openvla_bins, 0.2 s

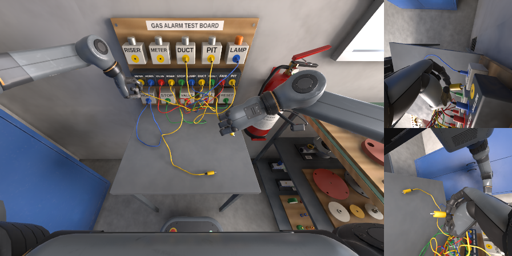R 112 -3 440, -35 19 92, -85 33 -40, 0, tips 17 37 107, 24 52 109, 6 44 69, -13 41 62. L -236 -173 605, 64 -4 77, 28 -91 -29, 0, tips 15 -38 107, 24 -51 110, 6 -45 64, -13 -42 57. Base. Head 0 50. Camera 1281, 0 -65 -76

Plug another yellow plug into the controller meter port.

128 128 128 128 128 128 1 128 128 128 128 128 128 128 128 128 128 128 128 134 127 135 130 129 137 1 128 128 128 128 128 128 128 128 128 128 128 128 128 128 128 128 128
